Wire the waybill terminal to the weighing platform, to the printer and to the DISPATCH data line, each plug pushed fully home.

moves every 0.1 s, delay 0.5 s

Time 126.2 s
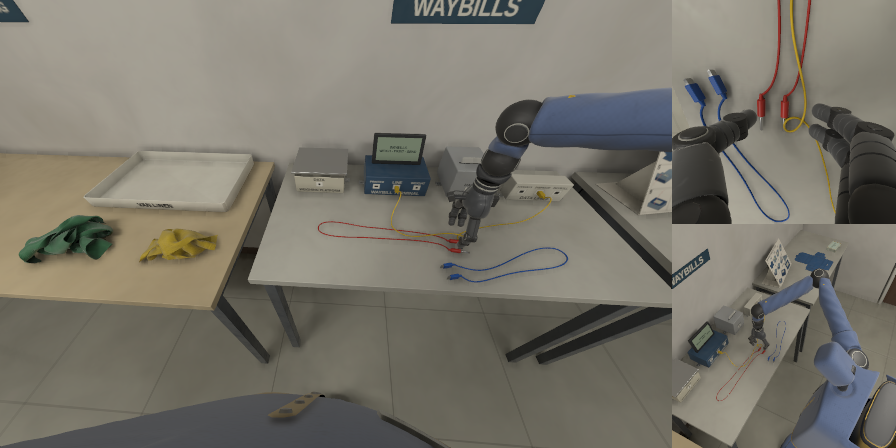C547 R598646372500600500518500598071t500452677i515546678m485546678e666522298

R499499500
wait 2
R501500510502500499500
R502501521505500499500
R503503531508499498500
R505505534510499498500e497506506
R504510526507499499500
R502514516504500499500
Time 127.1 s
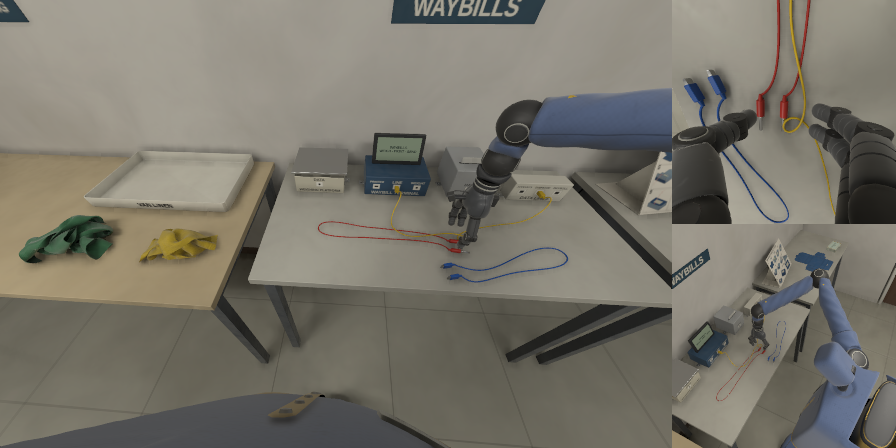C547 R598646372500600501518499598071t500452677i515546678m485546678e666522299

R503511517
R505505524
R506501530e489503514
R507498530
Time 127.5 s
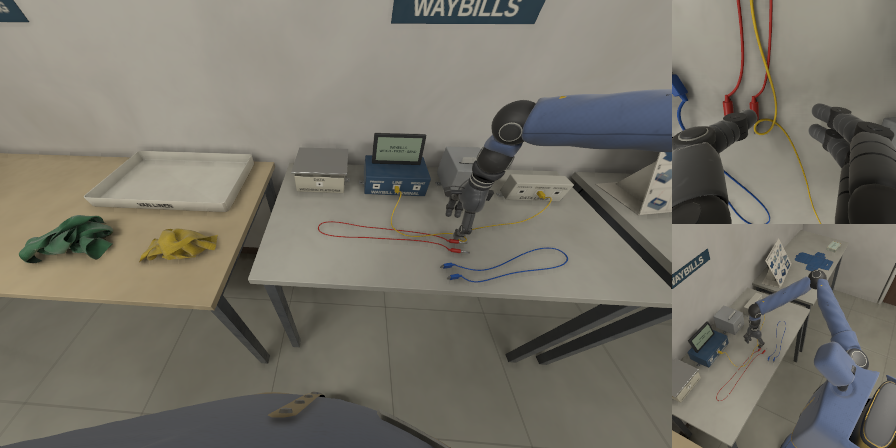C547 R600649386502599511516488598071t500452677i515546678m485546678e664525302

R504489521
R502483507
R495482485
R490486466e513494483
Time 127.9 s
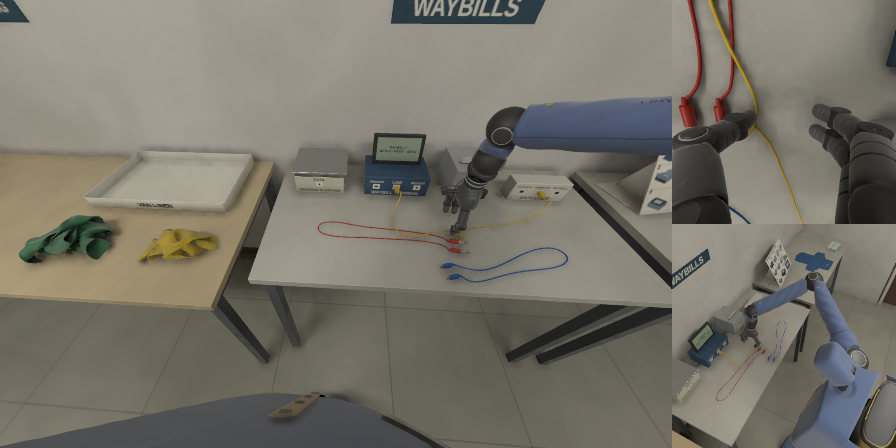C547 R602654396502599513517486598071t500452677i515546678m485546678e660527307

R487491455e515495480
R485496453e514498481
R487500461e511503486
R491499473e508502490
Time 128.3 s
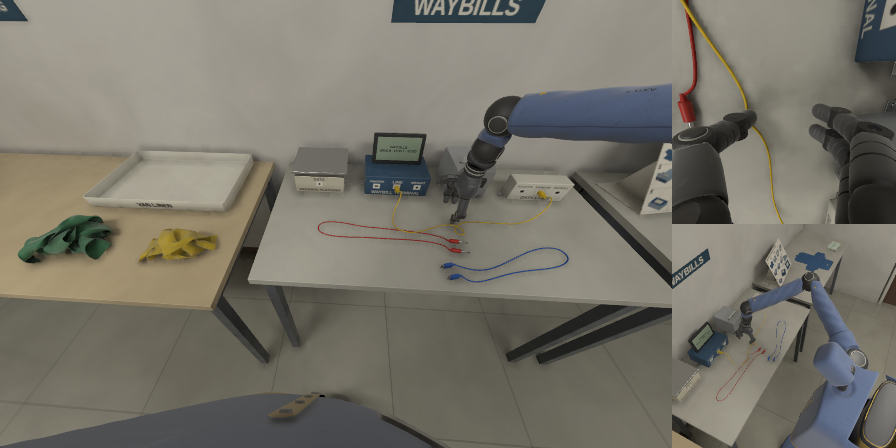C547 R605650403502599513516486598071t500452677i515546678m485546678e658526308

R495499486
hold
R498499499
hold
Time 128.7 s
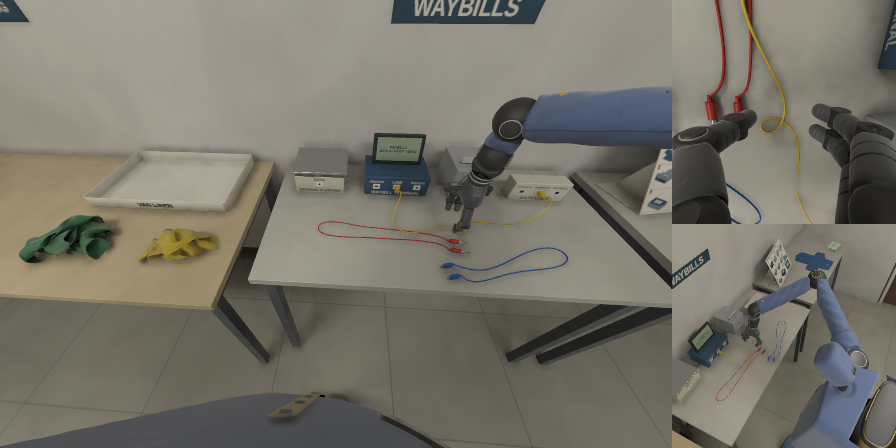C547 R599646384503599515516485598071t500452677i515546678m485546678e666523299

hold
hold
R500507499
R500514500
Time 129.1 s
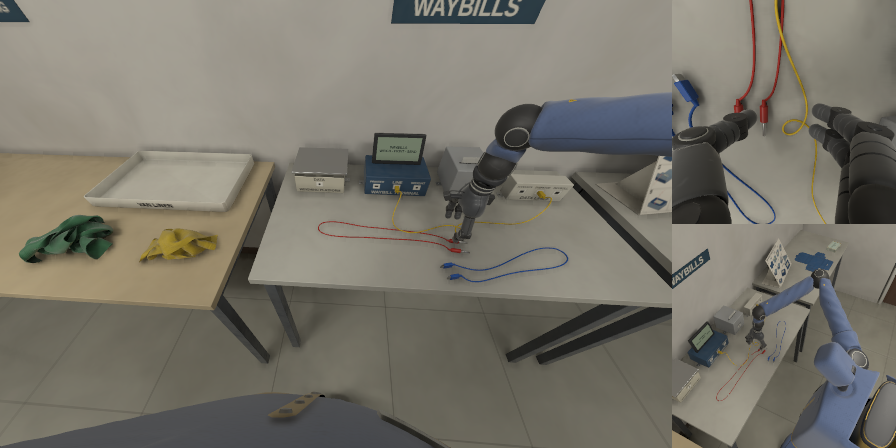C547 R597647379503599514517486598071t500452677i515546678m485546678e667523297

R500514506
R499509513
R497505519
R496499521e490500513
R497490511500500500500
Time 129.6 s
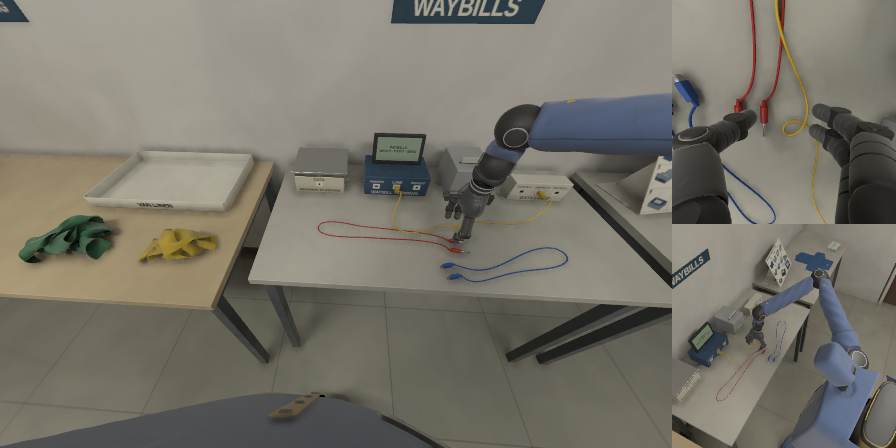C547 R597649378503599514516486598071t500452677i515546678m485546678e667525298

R497481495499500500500
R498485476498501500500
R499495464495502501500e511500486
R499500459493502501500e510501487
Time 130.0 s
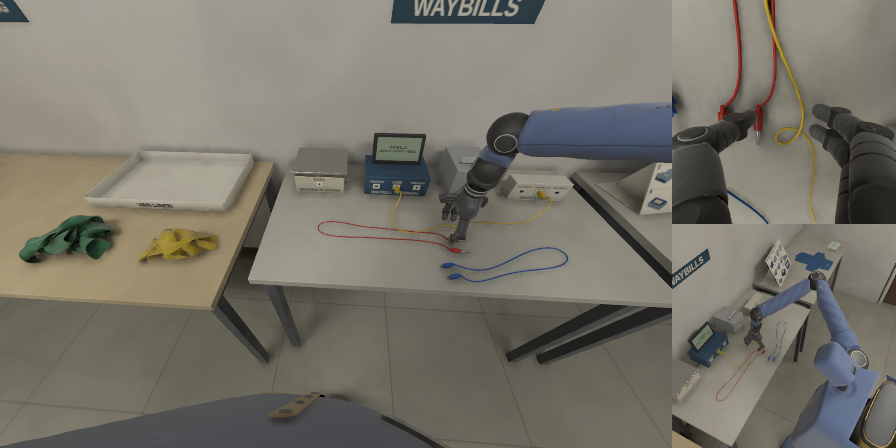C547 R597653384502599513516487598072t500452677i515546678m485546678e664527302

R499501461493502501500e510500487
R498501467494502501500
R499500475495502501500
R499499486
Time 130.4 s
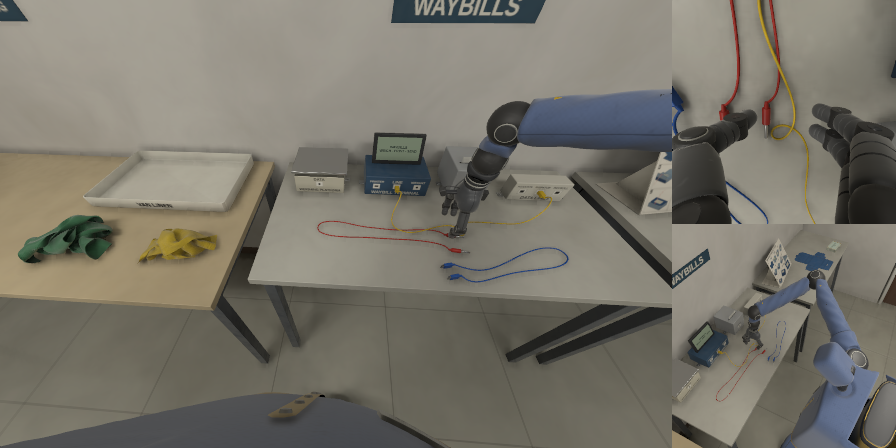C547 R596648380502599510517490598071t500452677i515546678m485546678e665524299

hold
hold
hold
R498501499500499499500t500504494i500496494m500496494
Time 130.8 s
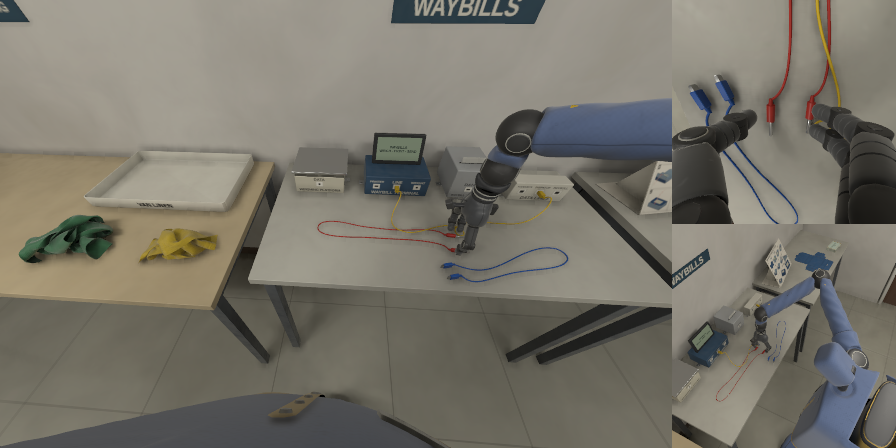C547 R596649364500600502520498598071t500452677i515546678m485546678e669524295

R497504499500498499500t500508488i500488482m500488482
R496505500500497499500t500511483m500489483
R496504501500497499500t500510487i500491489m500490489
R497504500500498499500t500507493i500490497m500490497
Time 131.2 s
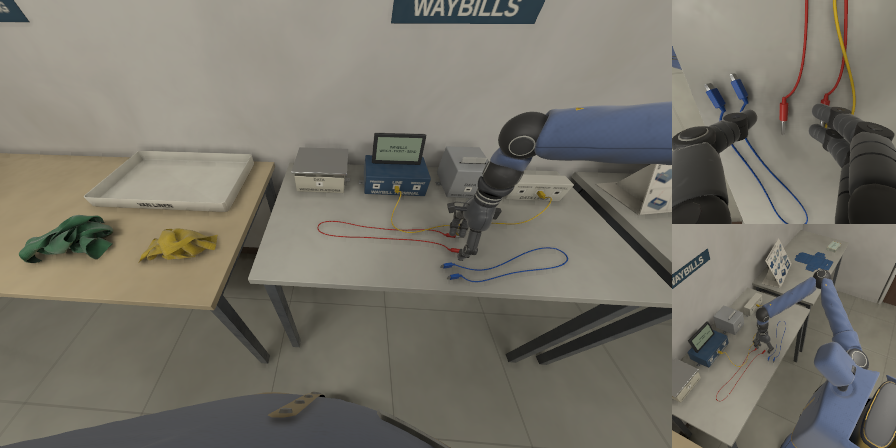C547 R596649362500600500521500598071t500452677i515546678m485546678e669524294

R497505500500498499500t500504498i500494499m500495499
R497505500500498499500t500503500i500495500m500495500
R497505500500498499500t500505501i500497500
R497509499t500501500i500496500m500496500e498504504
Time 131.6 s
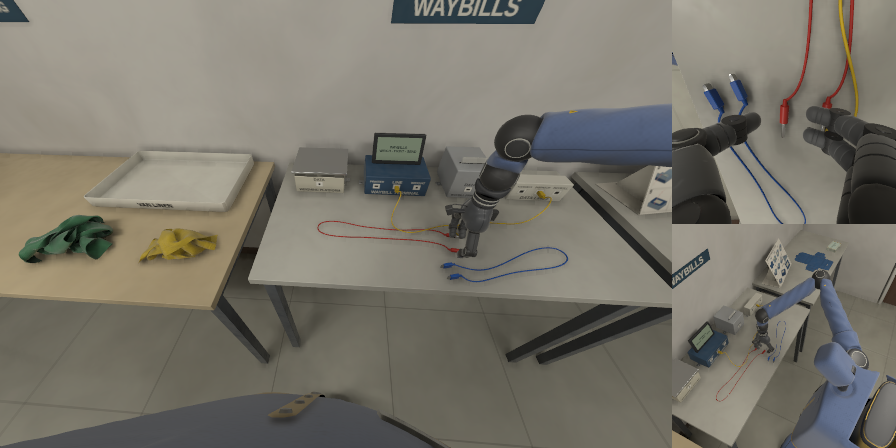C547 R595651362501600500518500598048t500463662i515534662m485533661e668525297

R498513499500499500500t500505497i500492497m500492497
R499512499t500501499i500499499m500499499
R500509499t500507498i500496498m500496498
R499506499t500501502i500504502m500504502
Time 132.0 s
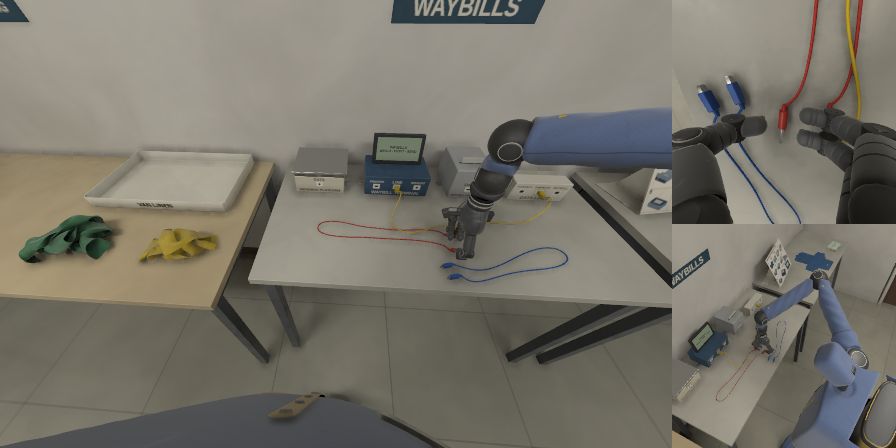C547 R595654363503600500515500599034t500470658i515526660m485526660e666526299

hold
R498500499t500498502
Rt500498501
Ri500503502
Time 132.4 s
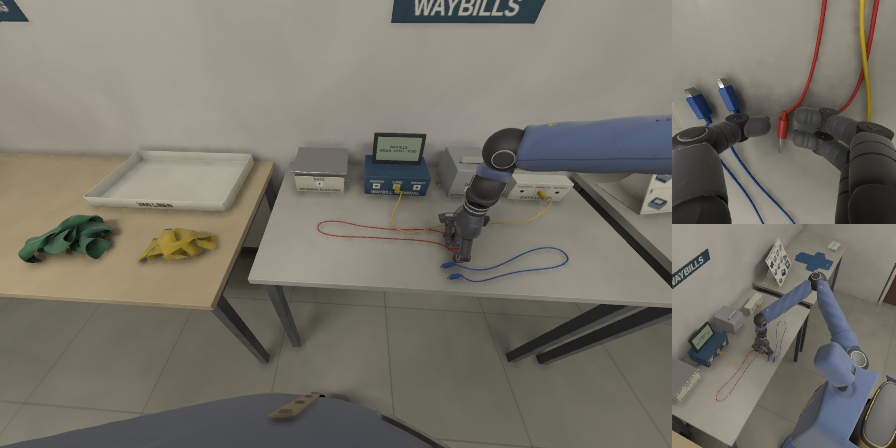C547 R594659363503600499513500599025t500473657i515521658m485521658e666528300

Rt500498501i500504502
Rt500504500i500498501m500496500
Rt500505500i500496501m500495500
R499500499
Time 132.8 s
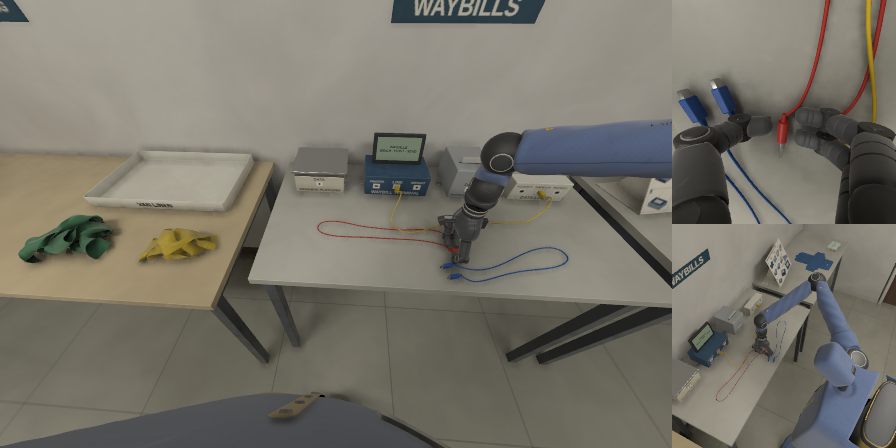C547 R594660363503600500513500599026t500475658i515522659m485524660e666529301

R499499499t500503500i500496501m500495500
Rt500503500i500496501m500495500
Ri500496500m500495500
Rt500503500i500495500m500495500
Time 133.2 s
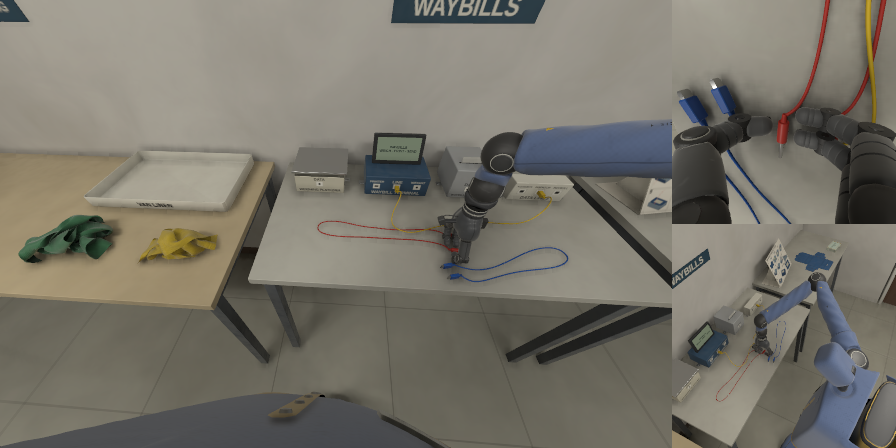C547 R594660363503600500513500599021t500478658i515521659m485521660e666529301

Rt500498500m500500501
R499500499t500498500i500495500m500501500
Ri500495500
Ri500495500
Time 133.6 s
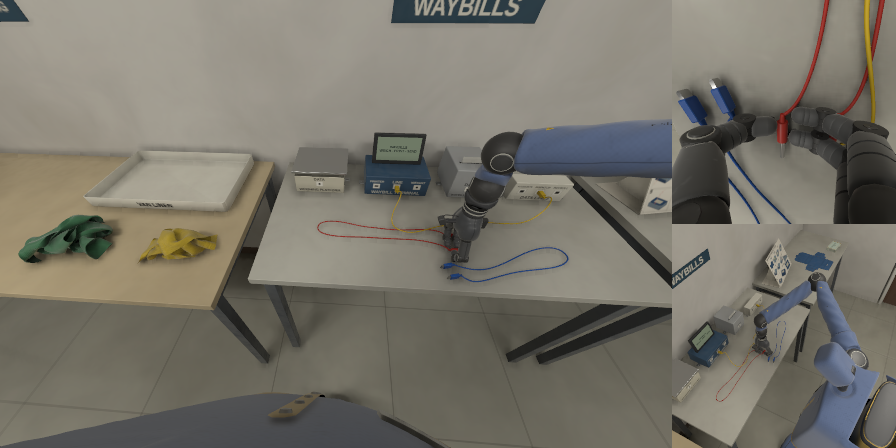C547 R594660363503600500514500599013t500481658i515517660m485516660e666529301

Ri500495500
hold
Ri500495500
hold
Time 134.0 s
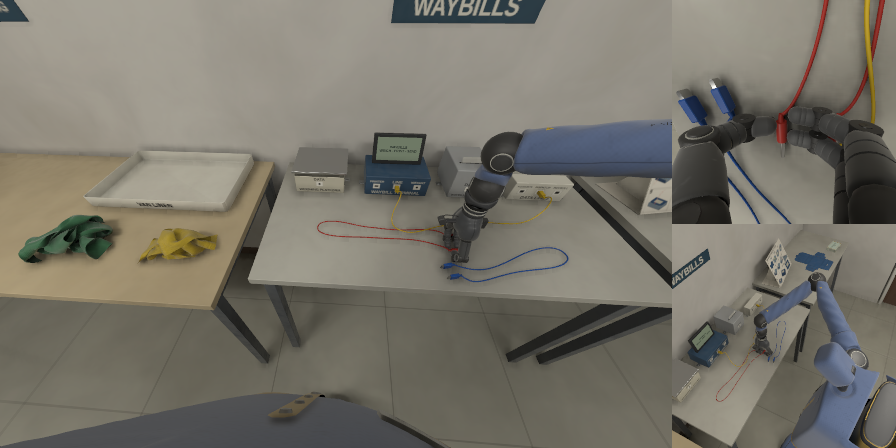C547 R594660363503600500514500599012t500479658i515513660m485515660e666529301

Ri500495500
Ri500495500
Ri500495500
Rt500509496i500495497m500494497
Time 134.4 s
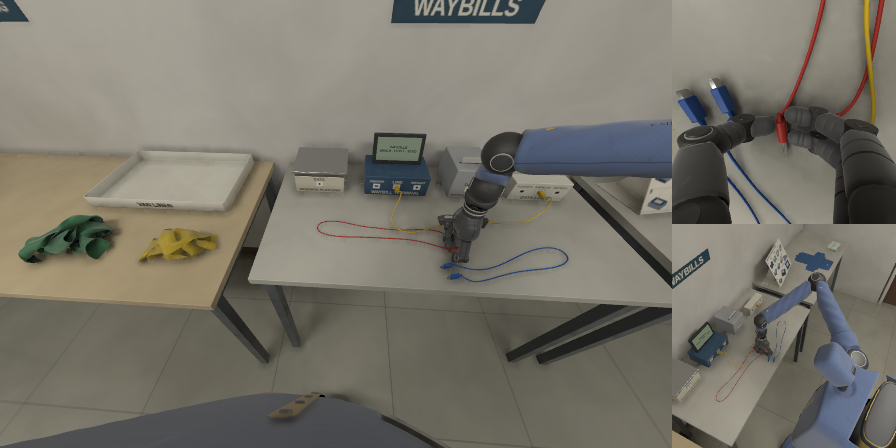C547 R594660363503600500514500599011t500479659i515509660m485516660e666529301

Rt500517491i500490493m500487493
Rt500522487i500485489m500482490
hold
Rt500519489i500484490
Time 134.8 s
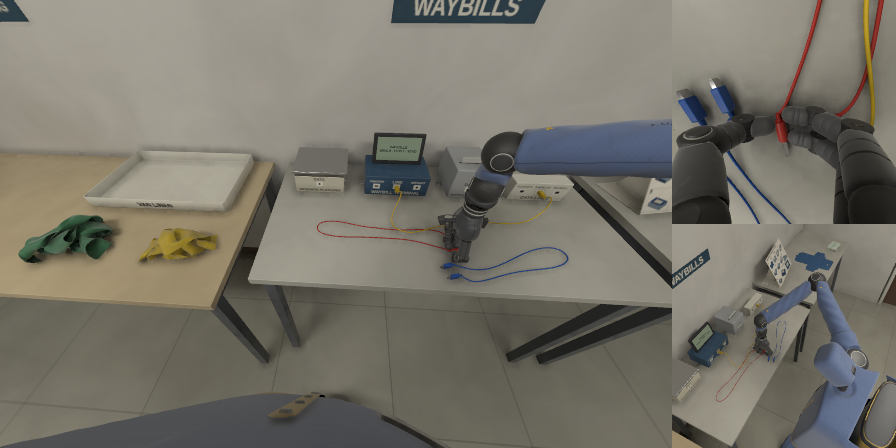C547 R594660363503600500514500599010t500478659i515506660m485516660e666529301

hold
hold
R499490499m500483491
R498480499
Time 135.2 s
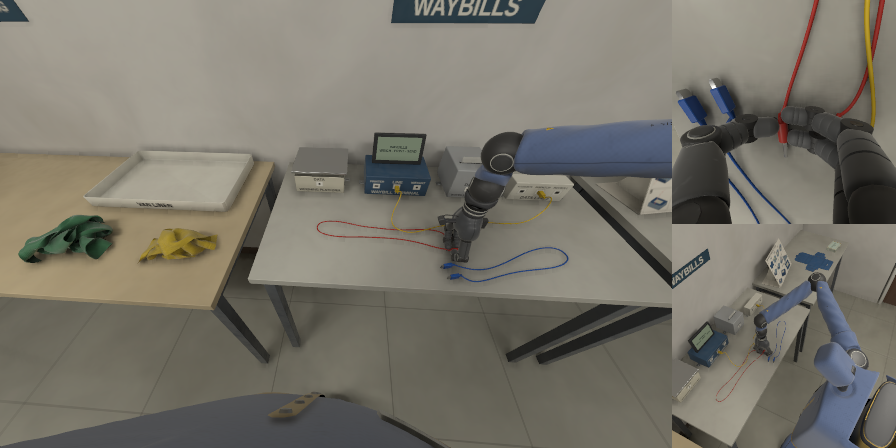C547 R594660363503600500514500599004t500483657i515506659m485514660e666529301

R492469502e497483499
R485463506e491477504
R473463512500496500500
R464470516500491500500
R457482519499486500500
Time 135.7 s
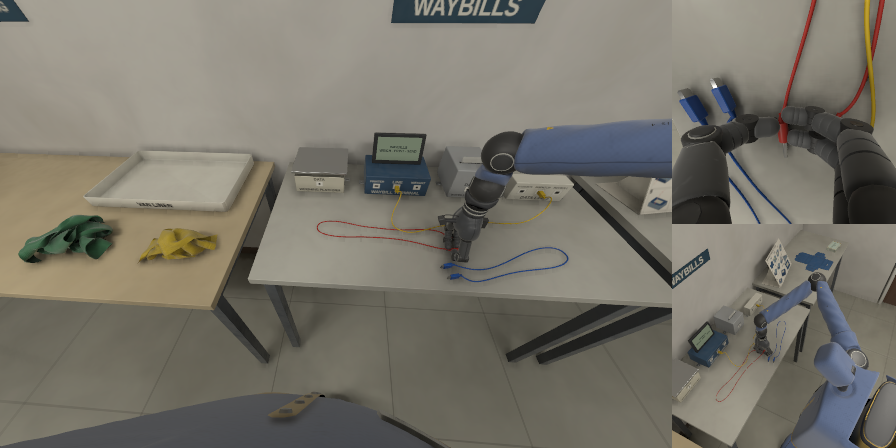C547 R594659363503600500514500599004t500484657i515506660m485514660e666528300

R452492521499482500500e465492535
R450497522500480500500e462494536
R450498522501480500500e463497533
R450499521501479501500e462499531
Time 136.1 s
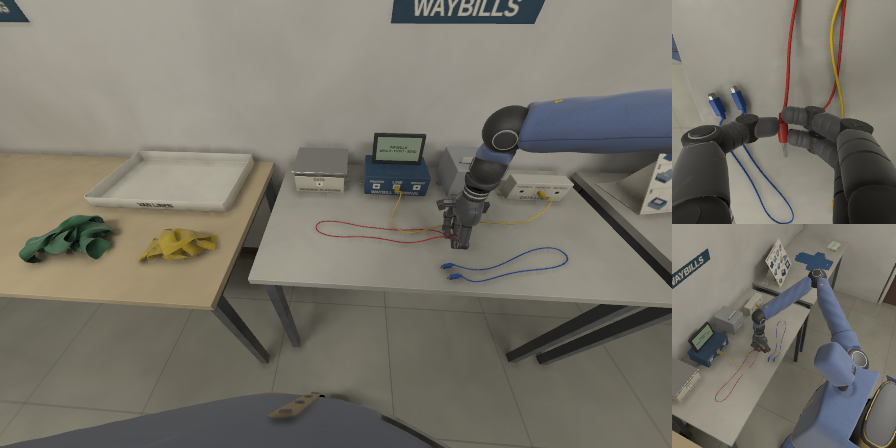C547 R588645366502600500511500599004t500484657i515506660m485514660e662520302

R451499521500479501500e460499530
R451498521500480501500e460500528
R450499521500480501500e458500527
R451499521501480500500
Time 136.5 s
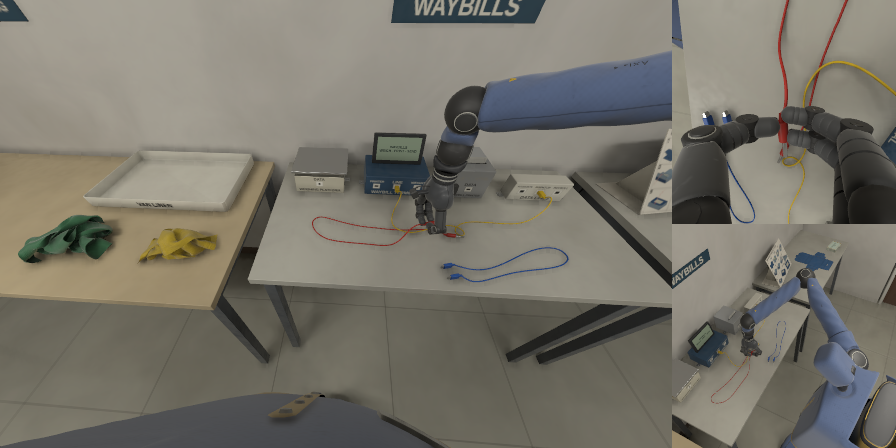C547 R566640376503600500482501598004t500484657i515506660m485514660e642515320

R451499521501480500500
R451499521501480501500e456501521
R451498521501479501500e454499519
R451498521500479501500e454500517
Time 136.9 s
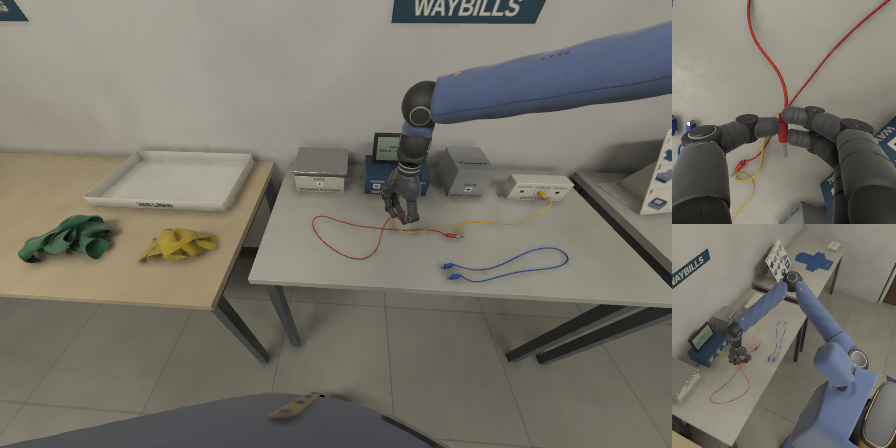C547 R544640386502600500452501588004t500484657i515506660m485514660e623513333

R451499521500480501500e453502516
R451499521501480500500e451502514
R451500521501480500500e450504513
R451503520501480501500e450505511
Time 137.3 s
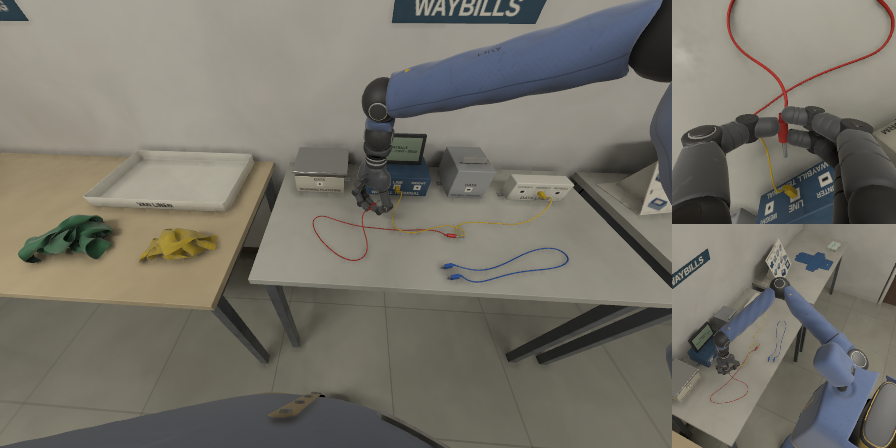C547 R526640394502600501430501571004t500484657i515506660m485514660e608513341

R453507521501481501500
R460515520501484500500
R468521520501487500500
R483517520501493501500
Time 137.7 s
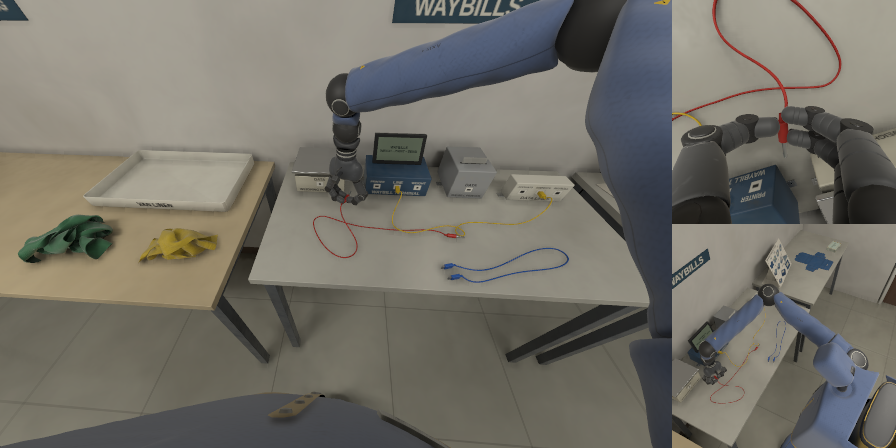C547 R505640404501600501411501545004t500484657i515506660m485514660e586512348

R496509519
R502502511501500500500
hold
hold
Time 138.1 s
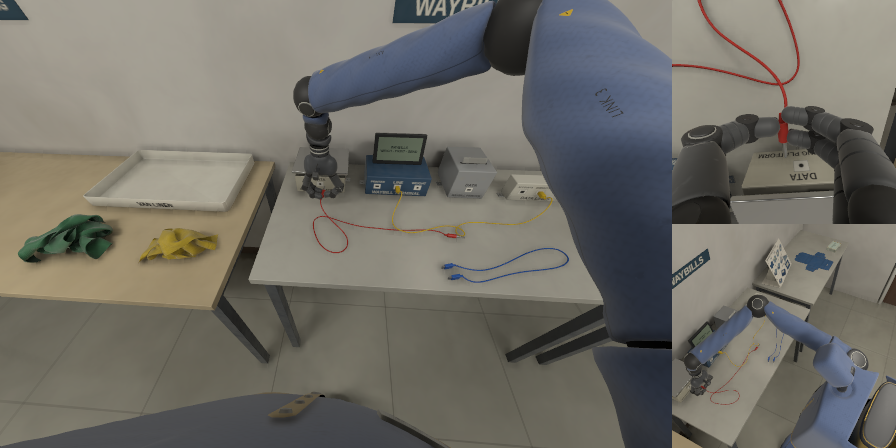C547 R484646415501600501401501516004t500484657i515506660m485514660e560518353

hold
hold
hold
hold
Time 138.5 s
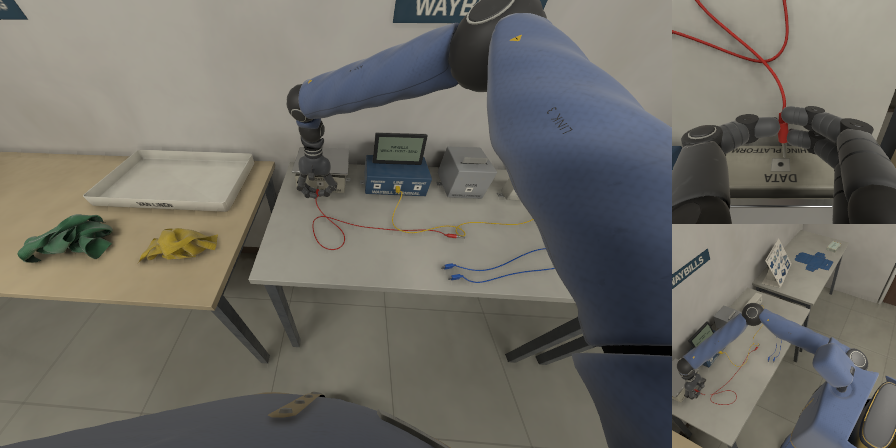C547 R481650422500600501401500512004t500484657i515506660m485514660e556521353

R500500498
hold
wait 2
R501498506502504500500
R502498511504507500500e497503501
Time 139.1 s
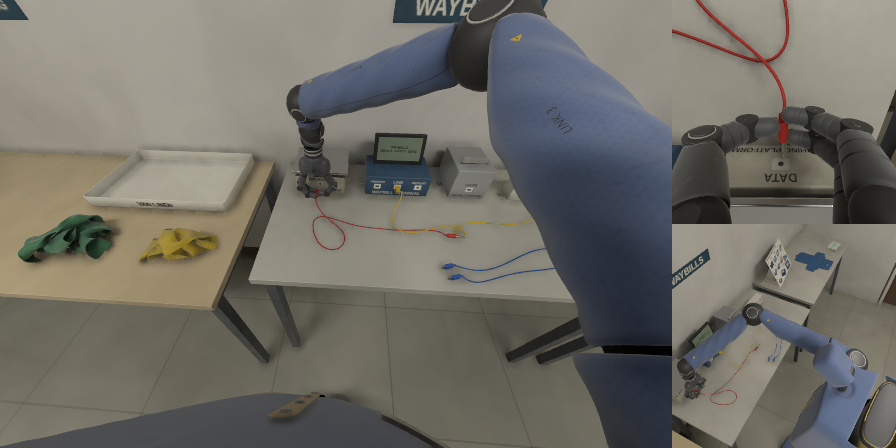C547 R481649422501600502401500512004t500484657i515506660m485514660e557521354

R502498508503505500500
hold
hold
R499499499
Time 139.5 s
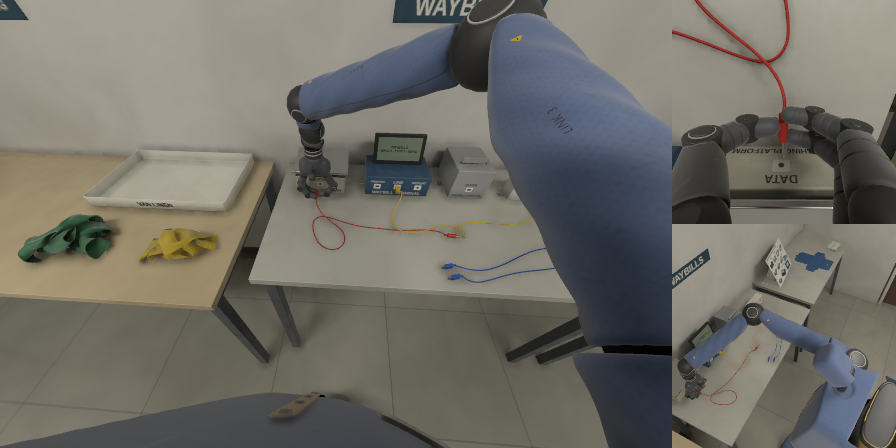C547 R481650422501600502401500512004t500484657i515506660m485514660e557521354

hold
R499501500
R499503501501499499500
R500503502
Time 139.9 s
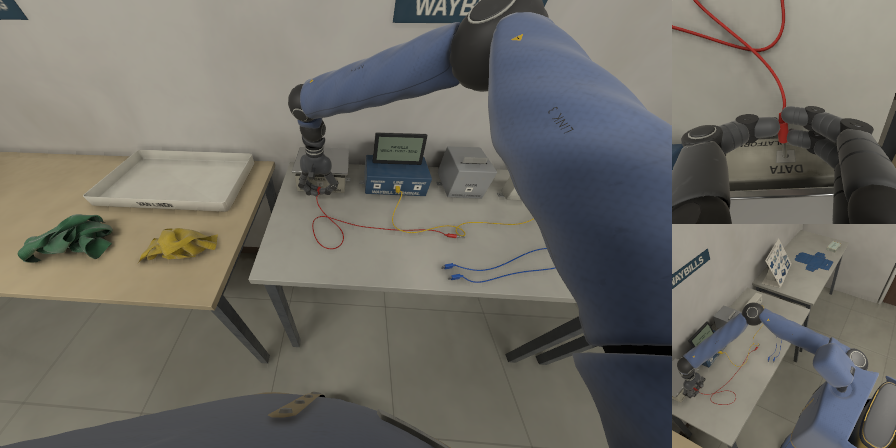C547 R482649425501600505402500518004t500484657i515506660m485514660e557521354

R500502503500500500500
R500500503
R500499502
R500498502
R499498502
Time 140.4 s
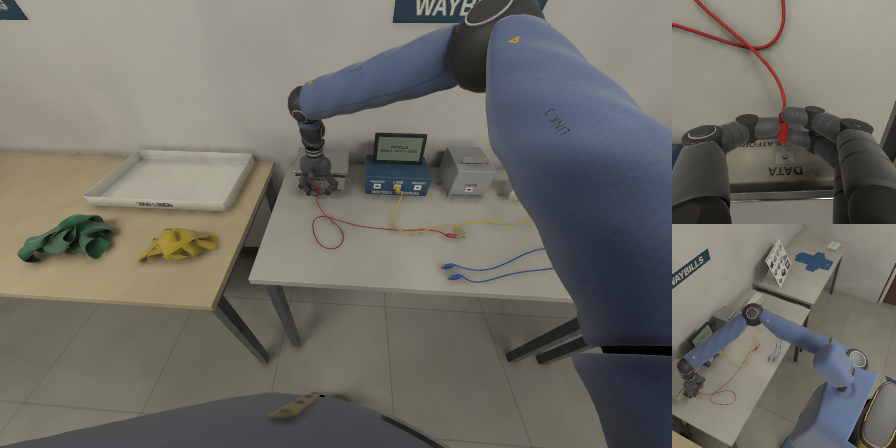C547 R482651426501600506402500517004t500484657i515506660m485514660e556521354

hold
hold
hold
hold
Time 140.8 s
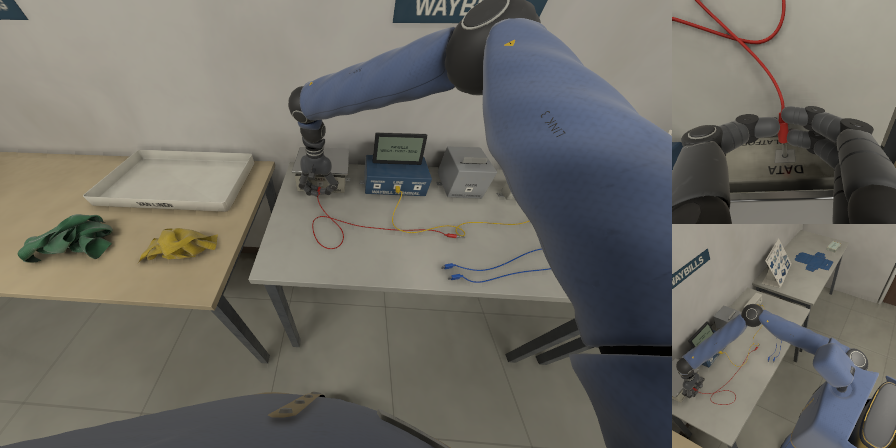C547 R482651427501600506402500518004t500484657i515506660m485514660e556522354

hold
R499498500
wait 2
R500498504t500520488i500482489m500482490
R500498509
R500499511
R501499512
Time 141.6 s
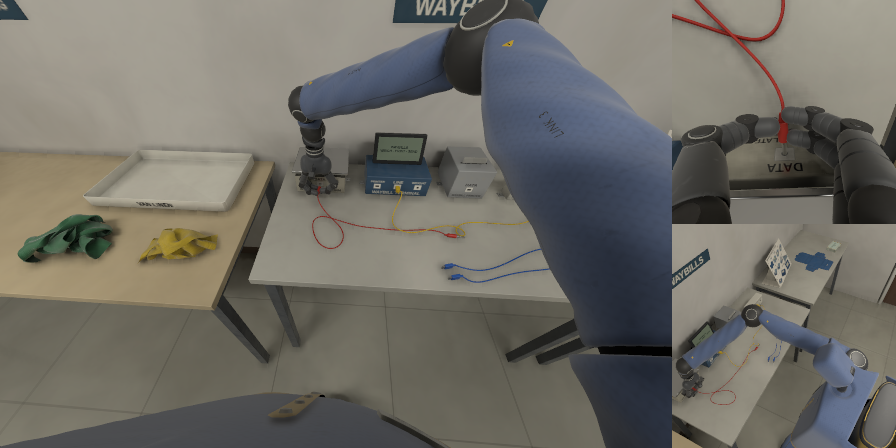C547 R482651428501600506402500518004t500484657i515506660m485514660e555522354

R501499513
R501500514
R502499513
hold
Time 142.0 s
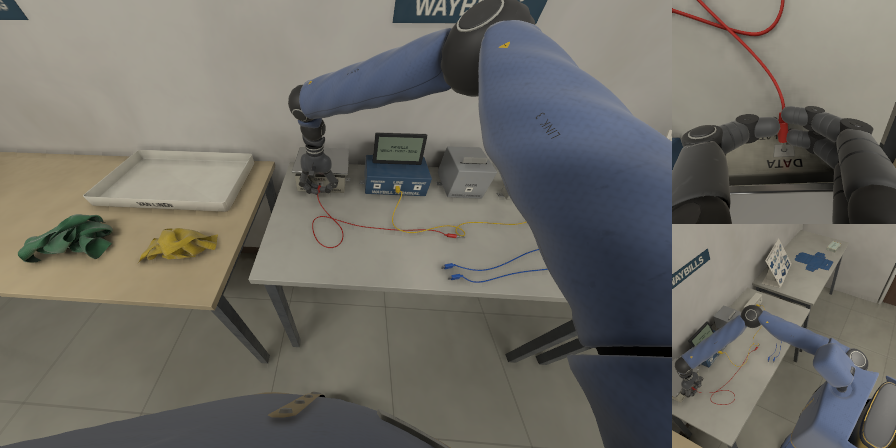C547 R482651430501600505402500518004t500484657i515506660m485514660e553523354

R501499512
hold
R501499510
R500499505t500515491i500489492m500489492
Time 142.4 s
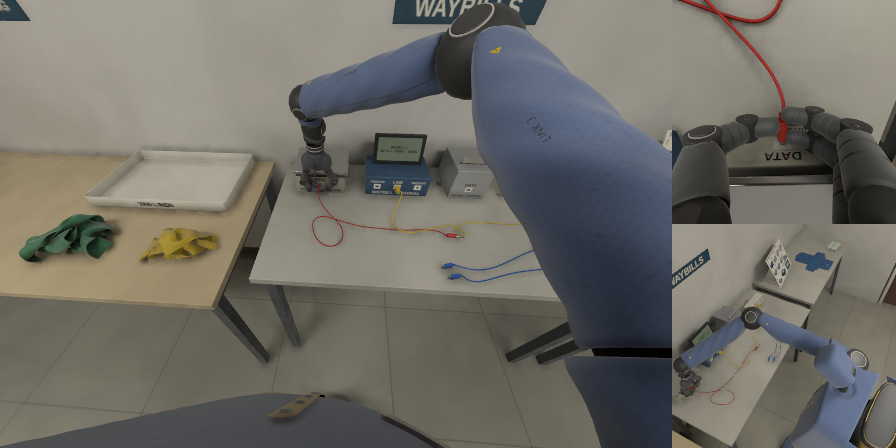C547 R482651434501600507401500515004t500483657i515506660m485513660e553524356

R500499501t500503498i500504497m500500497
R499499500t500495501i500514499m500508499
R499498500498502500500t500493502i500515501m500508500
R499498496500498500500t500493503i500513502m500509501
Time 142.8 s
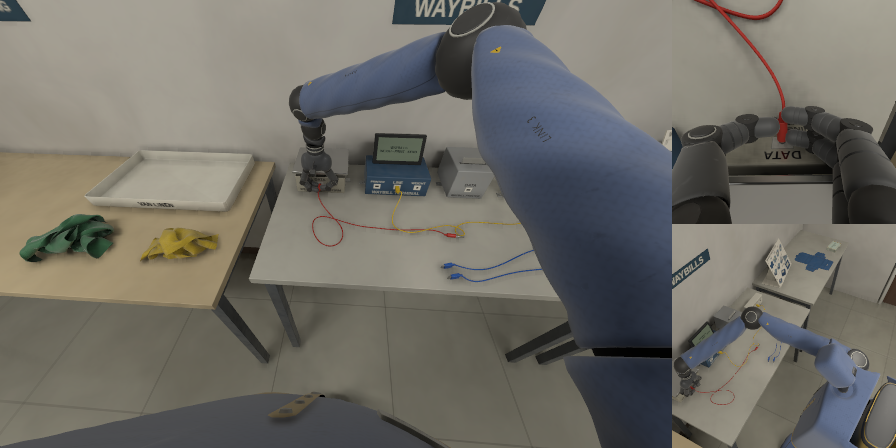C547 R482651434501600508401500514003t500483657i515506660m485512660e553524356

R498498493501494500500t500496501i500505501m500509501e501495499
R499499493500495499500t500499500i500501500
Ri500499500m500501500
Rt500501500m500498500
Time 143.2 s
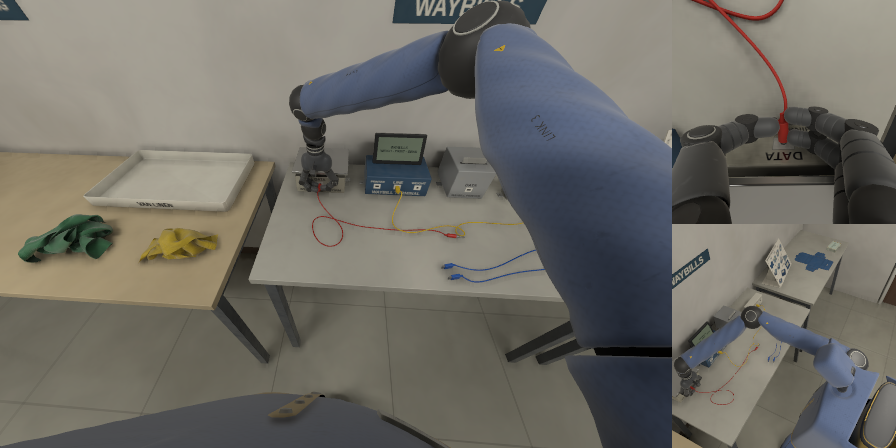C547 R483651432501600508401500515011t500481657i515515659m485515659e554523354

hold
Rm500498500
hold
Rt500504500i500495500m500495500
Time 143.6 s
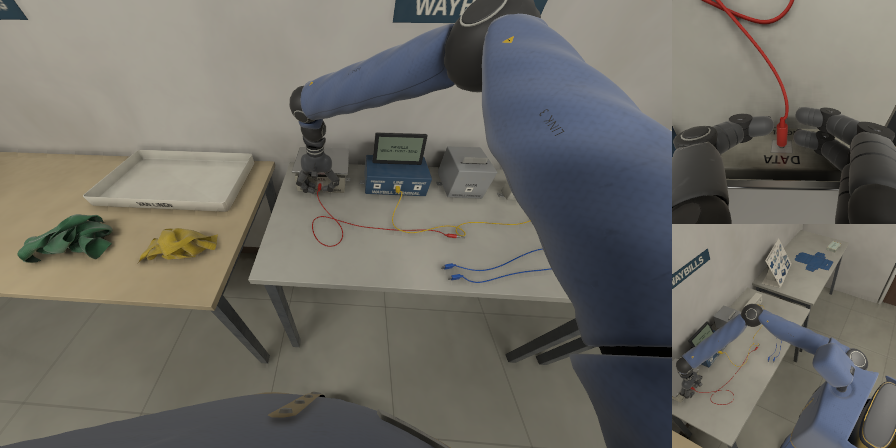C547 R483651430501600509400500508025t500476659i515523660m485524660e555521354

hold
Rt500504500i500495500m500495500
Rt500503500i500495500m500495500
Rt500503500i500495500m500495500
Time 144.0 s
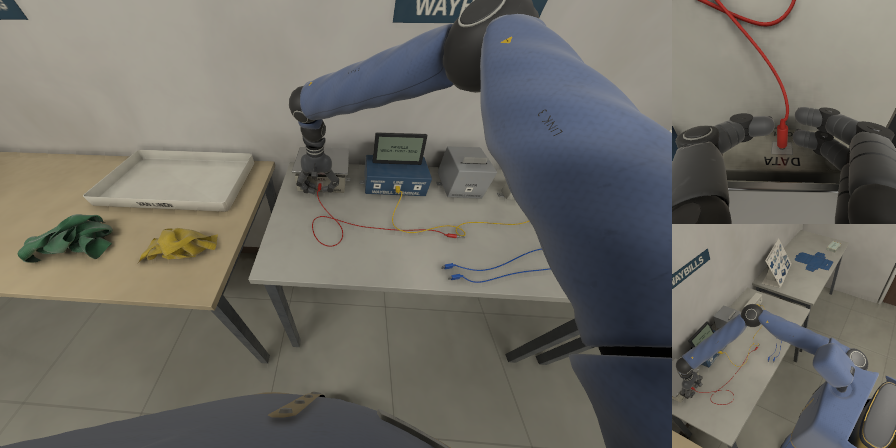C547 R483651430501600508400500508023t500477659i515522660m485522660e554521354

Rt500499500i500495500m500495500
Ri500495500m500500499
Ri500494499m500501499
Ri500494499
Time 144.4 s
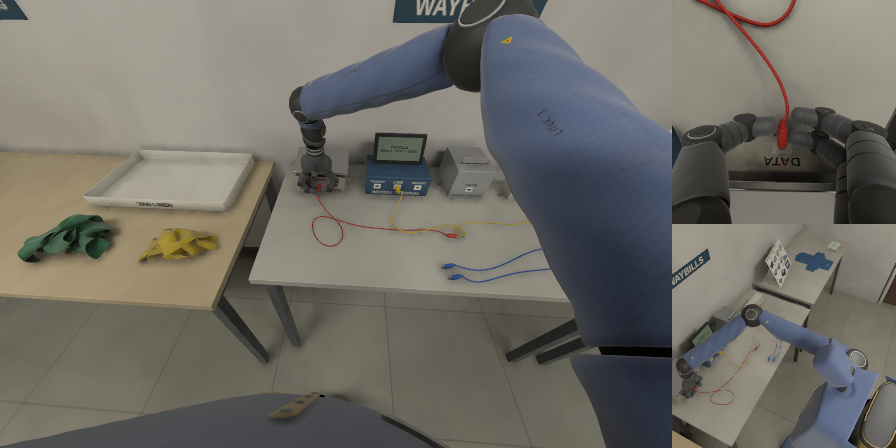C547 R483651430501600508400500508012t500481659i515516660m485516660e555521354

Ri500494499
Ri500494499
Rt500505498i500496498m500498499
Rt500513493i500490493m500491495
Rt500520488i500484489m500485492
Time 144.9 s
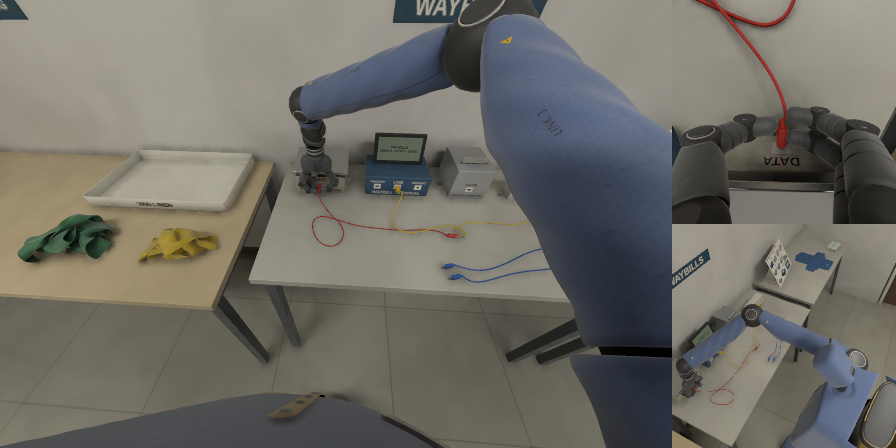C547 R483651430501600508400500508010t500480659i515511661m485515660e555521354

Rt500521486i500482488m500484491
Rt500520488m500484492
hold
hold
